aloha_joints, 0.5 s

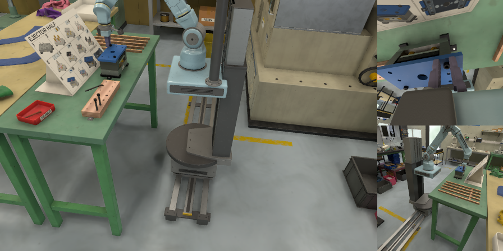R joints 6 30 11 109 -22 48 1, 536 16 947, 0 0 -100, -6 -100 0, 17. Torso joints 514. Base. Camera 17 1475 1597, 2 -78 -63, -100 -7 4
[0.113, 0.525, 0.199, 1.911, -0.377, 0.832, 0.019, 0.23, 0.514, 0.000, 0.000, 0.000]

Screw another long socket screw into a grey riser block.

[0.134, 0.518, 0.196, 1.926, -0.370, 0.825, -0.001, 0.22, 0.514, 0.000, 0.000, 0.001]
